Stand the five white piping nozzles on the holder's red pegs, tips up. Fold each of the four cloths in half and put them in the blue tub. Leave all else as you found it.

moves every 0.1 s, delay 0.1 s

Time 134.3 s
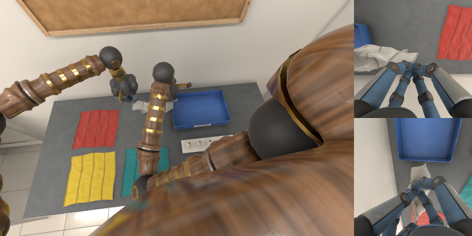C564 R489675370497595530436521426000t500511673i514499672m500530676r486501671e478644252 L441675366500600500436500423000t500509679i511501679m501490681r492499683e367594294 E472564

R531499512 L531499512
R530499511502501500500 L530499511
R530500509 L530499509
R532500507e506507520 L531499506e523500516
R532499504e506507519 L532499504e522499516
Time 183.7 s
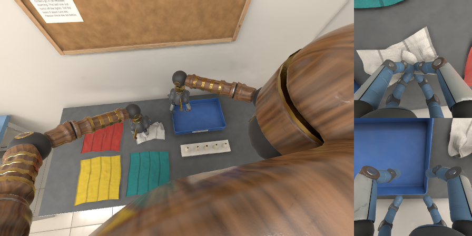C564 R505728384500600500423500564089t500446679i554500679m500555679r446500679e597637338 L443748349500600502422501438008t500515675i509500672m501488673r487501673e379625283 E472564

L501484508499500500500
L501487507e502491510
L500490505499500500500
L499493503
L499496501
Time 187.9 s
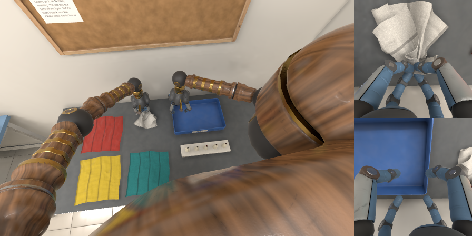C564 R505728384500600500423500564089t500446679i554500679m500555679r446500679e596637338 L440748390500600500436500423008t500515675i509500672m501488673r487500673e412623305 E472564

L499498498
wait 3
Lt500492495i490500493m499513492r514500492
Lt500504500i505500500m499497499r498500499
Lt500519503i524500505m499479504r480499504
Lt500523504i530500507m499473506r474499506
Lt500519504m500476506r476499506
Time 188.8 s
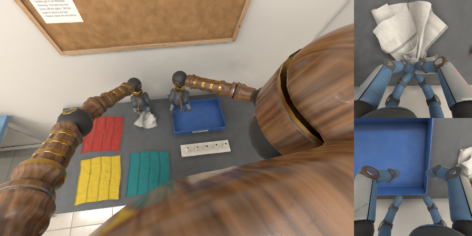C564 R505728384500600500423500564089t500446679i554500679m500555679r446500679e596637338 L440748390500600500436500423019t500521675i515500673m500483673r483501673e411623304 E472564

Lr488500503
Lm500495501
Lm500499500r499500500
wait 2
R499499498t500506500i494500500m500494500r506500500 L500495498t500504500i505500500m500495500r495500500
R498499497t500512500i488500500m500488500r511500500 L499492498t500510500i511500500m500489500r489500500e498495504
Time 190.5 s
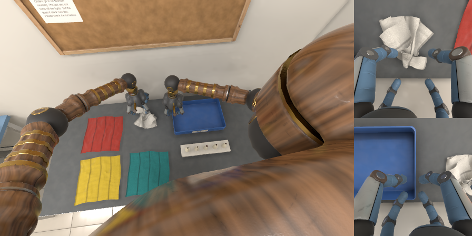C564 R494728375500600500423500563048t500465678i534500677m500534677r466500677e590640338 L435733384500600501439500421104t500562679i562500679m500438679r438500679e392616300 E472564

R477499482 L482493478499497500500
R478499483 L484496480499497500500
R478501484 L486499481500496500500e485500489
R478503484 L488501482500496500500
R479506484e481505502 L488502483499497500500
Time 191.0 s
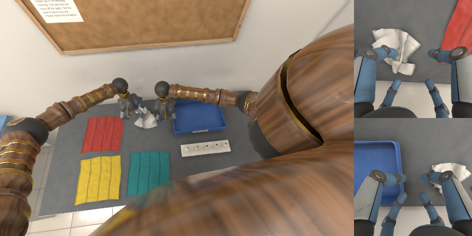C564 R482728367500600500423500563055t500463679i537500678m500537678r463500679e581645338 L427730374500600500444500417104t500562679i562500679m500438679r438500679e379616291 E472564

R480508484e481505502 L488504483499497500500
R481509485 L489506484500497500500
R483509487 L491506486500498500500
R486508490 L493505489500498500500
R489507492 L495505491
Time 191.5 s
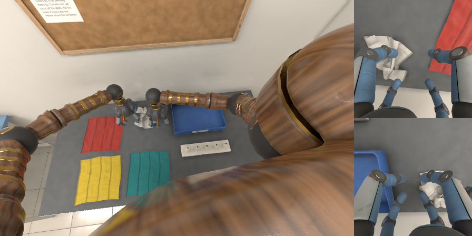C564 R471733359500600500423500563055t500463679i537500678m500537678r463500679e572648338 L421733366500600500449500414104t500562679i562500679m500438679r438500679e373617284 E472564

R492504494 L496504493500499500500
R496502496 L498502496500499500500
R498501498 L500501498
L500500498
hold
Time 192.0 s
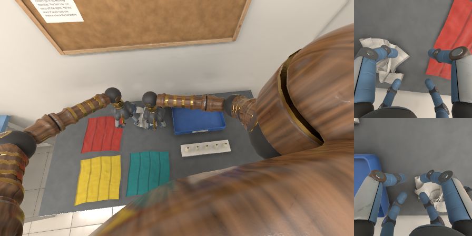C564 R467735357500600500423500563055t500463679i537500678m500537678r463500679e569649337 L419735363500600500451500413104t500562679i562500679m500438679r438500679e372619282 E472564

hold
hold
hold
R500499498 L501499500
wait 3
R500502499 L501503499
R500507499 L501507499
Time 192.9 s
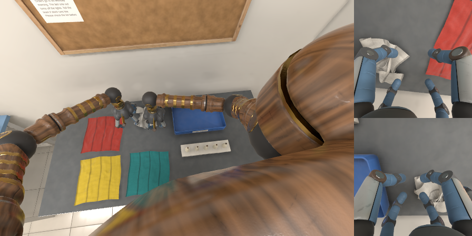C564 R467735357500600500423500563055t500463679i537500678m500537678r463500679e569649337 L419735363500600500451500413104t500562679i562500679m500438679r438500679e372619282 E472564

R499513499 L501513498
R499517498 L501518498
R499520498 L501520498500501500500e512508505
R499520499 L501520499e512507505
R499519500 L502519499
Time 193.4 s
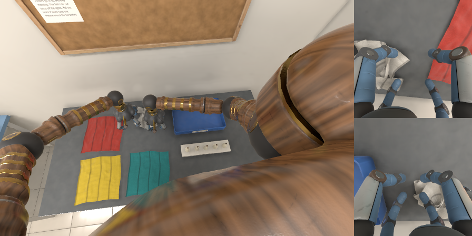C564 R466743357500600500423500563055t500463679i537500678m500537678r463500679e566651335 L419743363500600500450500413104t500562679i562500679m500438679r438500679e376622283 E472564

R500517500 L502517498
R500513499 L501513498500501500500
R500510498 L501510498
R500507499 L501507499
R500504499 L500504499
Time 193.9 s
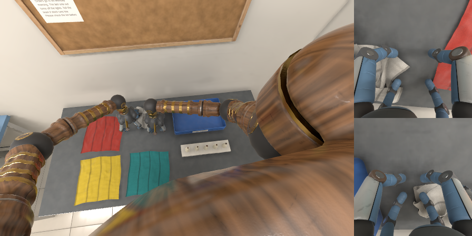C564 R466752357500600500423500563055t500463679i537500678m500537678r463500679e564653333 L420752363500600499449499414104t500562679i562500679m500438679r438500679e381626283 E472564

R500502499 L501501499
R500500499500501500500
L500499499
hold
hold
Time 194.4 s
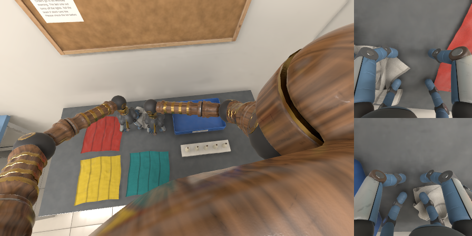C564 R466753357500600500423500564055t500463679i537500678m500537678r463500679e563653333 L420753363500600499449500414104t500562679i562500679m500438679r438500679e381627283 E472564

R501500499 L500500499
L500501499
hold
L500501499
R500500499 L500501499
L501501498
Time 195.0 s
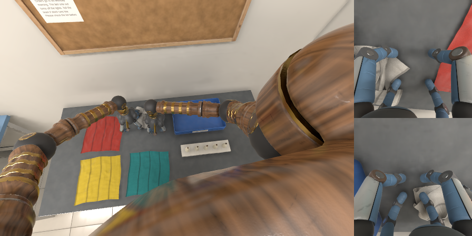C564 R466753357500600500423500564055t500463679i537500678m500537678r463500679e563653333 L420754363500600499449500414104t500562679i562500679m500438679r438500679e382628284 E472564

hold
Rm500500501 L500501498
Li501500500
hold
Lm500499500
Li501500500
Rt500502500i499500501m500498500r502500500
R499500500t500502499i497500499m500496498r504500498 Lr499500499
R498500501t500508497i489500496m500488495r512500495 Li502500500
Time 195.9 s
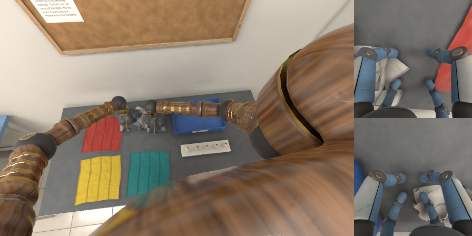C564 R466754357500600500423500564053t500464679i537500679m500536679r464500679e563653333 L420754363500600500449500414104t500562679i562500679m500438679r438500679e382628284 E472564

R498500501t500504500i496500500m500497500r503500500
R498499500t500501500i497500500m500498500r502500500 Lt500501499i502501500r500500501
R498499500t500506498i490500497m500491497r509500497
R498499501t500502501i499500501m500499501r501500501 Li500501500
R498499501i499500502m500500502r500500502 Li499500500
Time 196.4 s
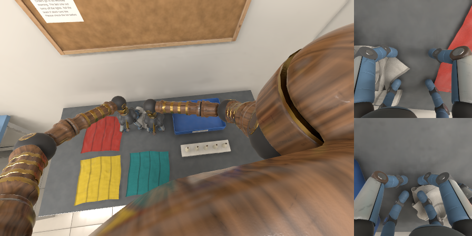C564 R464754358500600500423500564036t500471676i526500676m500526676r474500676e562653333 L420754363500600500449500414105t500563679i563500679m500438679r437500679e382628283 E472564

R498499501t500500502i501500503m500502503r498500503
R498499501t500503501i497500501m500498501r502500501
R499499501t500504500i495500500m500497500r504500500 Li499499500r501501500
R499500501t500505500i495500500m500496501r504500500
R498500501t500505500i495500500m500496500r504500500
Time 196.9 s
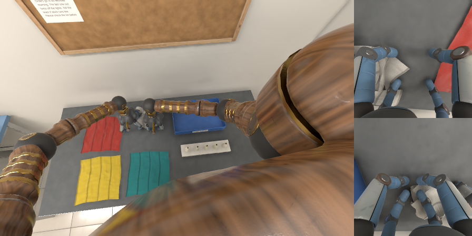C564 R463754359500600500423500564032t500474679i525500679m500526678r474500679e560653334 L420754363500600500449500414105t500563678i563500679m500438679r437500679e382628284 E472564

R498499501t500505500i496500500m500496500r504500500 Lm500499501
R498499501t500505500i495500500m500496500r505500500 Li498499500
R498499501t500505500i496500500m500496501r505500500
R498500501t500505500i494500500m500496501r505500500 Li499500500
Rt500505500i494500499m500496500r505500500 Li500501500
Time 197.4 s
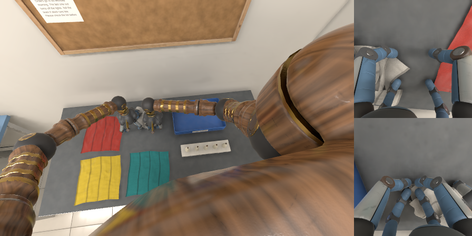C564 R462754360500600500423500564018t500482679i519500679m500519679r481500679e559653335 L420754363500600500449500414105t500563678i562499679m500438679r438500679e382628283 E472564

Rt500505500i494500499m500495500r505500500 Li501501500
Rt500505500i494500500m500495500r505500500
Rt500505500i495500500m500495500r506500499
Rt500505500i495500500m500494500r507500499
Rt500506499i493500500m499498499r506500498 Lm500498500
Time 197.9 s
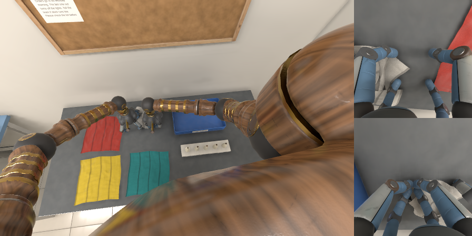C564 R462753360500600500423500564007t500488680i512500680m501515680r484500681e559653335 L420754363500600500449500414105t500563678i562500679m500438679r437500679e382628283 E472564

Rt500507499i492500501r503500498 Lr501501500
Rt500508499i491500499
Rt500509499i492499498m500499499
R500502499t500513493i482499491m501485493r516500492
Rt500520486i470498483m501474485r527500485
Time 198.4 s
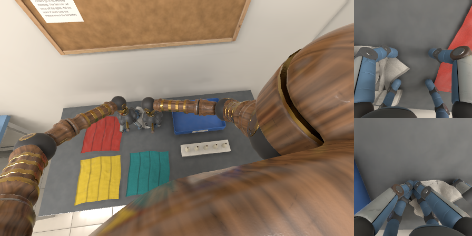C564 R462753360500600500423500564004t500491683i509502683m499515680r486500680e559653335 L420754363500600500449500414105t500563678i562500679m500438679r438500679e382628284 E472564

R499501499t500525481i461498474m501467478r533500478
Rm501469479r531500479
Rt500525483 Lr502501500
Ri462499475
Li500499500
hold
hold
hold
hold
hold
Li500501500
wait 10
Li500499500
hold
hold
hold
hold
hold
hold
Li500500501
hold
hold
hold
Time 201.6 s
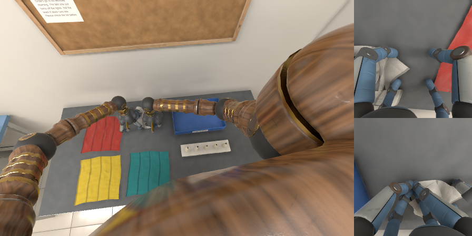C564 R462753360500600500423500564000t500491681i507501683m499510679r490499679e559653335 L420754363500600500449500414106t500563678i562500679m500437679r438500679e382628284 E472564

Li500501500r501500501
hold
hold
Lm500501500
Li501500500r500499500
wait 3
Li501500500r499500500
hold
Li501500499
Lm500501500r499499500
hold
Lm500502500
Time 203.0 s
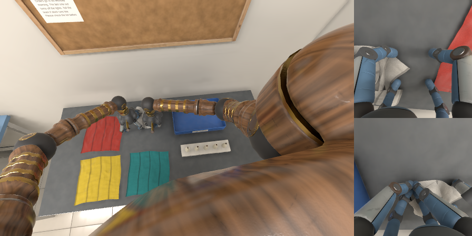C564 R462753360500600500423500564000t500491681i507501683m499510679r490499679e559653335 L420754363500600500449500414106t500563678i563500678m500437679r438500679e382628284 E472564

Li499500501
Lr499499500
hold
hold
Lm500502499
hold
hold
Lm500499500r499499500
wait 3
Li500501499
hold
hold
Lm500499501r499499501
Li500500501
hold
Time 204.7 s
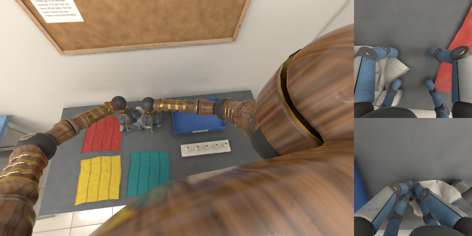C564 R462753360500600500423500564000t500491681i507501683m499510679r490499679e559653335 L420754363500600500449500414105t500563678i562501678m500438679r438500679e382628284 E472564

hold
Li500499500
Lm501499500
hold
hold
Lm501498500
hold
hold
hold
Lr499500500
hold
hold
hold
hold
Lm500499501r498500501
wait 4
Lm500499500
hold
hold
R500499499
R501498499
R502497498 Lr498499500
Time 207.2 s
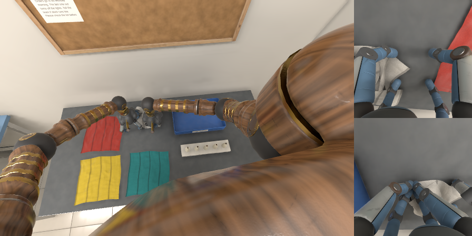C564 R462753360500600500423500564000t500491681i508501683m499510679r490499679e559653335 L420754363500600500449500414105t500563678i562500679m500438679r438500679e382628284 E472564

R504494497
R507490497 Lm499499500
R509489497
R510490497 Li500501500
R512492496
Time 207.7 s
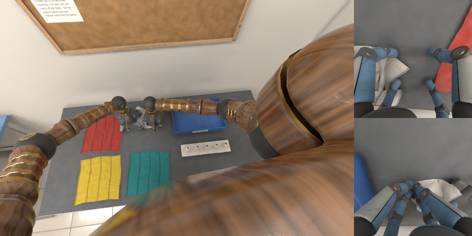C564 R465749359500600500423500564000t500491681i508501683m499510679r490499679e563653334 L420754363500600500449500414106t500563678i562500679m500438679r438500679e382628283 E472564

R513493496501500500500t500521486i469499478m501474483r526501483 L500501499
R512494495t500515490i480500484m501483489r517501489
R512496496t500508494i490500490m500492495r508502495
R509497497t500505496i494501493m500496497r504502497
R505498498i493501495m499497498r504502498
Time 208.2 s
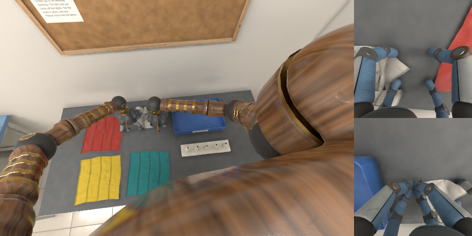C564 R471746358500600501423499564001t500490680i510501681m499511679r489500679e570652333 L420754363500600500449500414105t500563678i562500679m500438679r438500679e382628284 E472564

R502499498t500505497i493500496
Rr505502498
Rm500495497
Rr505502497
Lt500498500i498500500m500502500r502499500
Rm500495497 L501501499t500497500i495500500m500505500r504500500
Rt500504497 L502501499t500492499i487500498m500513498r513500498
Rr504502498 L502501499t500485497i478500495m500523495r523500495
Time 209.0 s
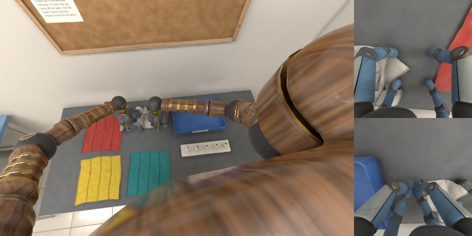C564 R472746357500600501423499564003t500490679i511502681m498513679r488501679e571652333 L420754363500600500449500414103t500561679i561500679m500439679r438500679e382628284 E472564

L502501499t500483496i477500494m500524494r525500494
L502499499t500483496i478500494m500522494r522500494
L503499499t500505503i510500504m500490504r490500504
L503501499
Rm501495497 Lt500508503i514500505m500485505r486500505
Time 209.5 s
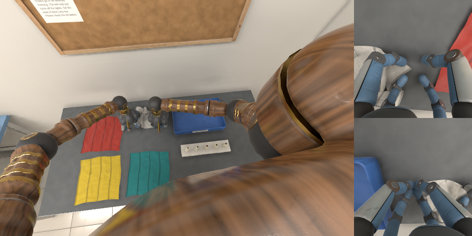C564 R472746357500600501423499564003t500490679i510502680m498513679r488501679e571652332 L421755363500600499449500414058t500542675i536500674m500465674r464500674e383628284 E472564

Ri493499496r504501498 L502501499t500503502
L502501499t500499501i500500501m500497502r500500501
Rm501496498 L503501499t500498500i496499500m500502501r503500500
L504502499t500489496i484500495m500514496r516500495
L504501499t500481493i473500490m500525491r527499490
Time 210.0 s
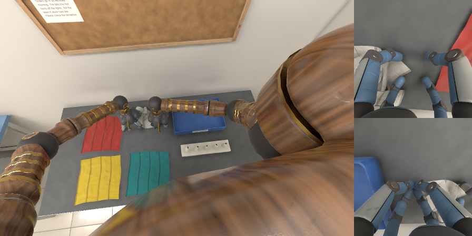C564 R472746357500600501423499564003t500490679i510502680m498513679r488501679e571652333 L422754364500600499449500414075t500549679i548500678m500455678r452501678e383628285 E472564

Rt500504498 L503500499t500481493i474500489m501526489r527499489
L502499499t500486496i482500493m501519493r518500493
L500499498t500491498i490500497m500510497r510500497
Rm500496498 Lt500494500i494500500m500506500r506500500
Lt500497500i499500501m500500501r501500501
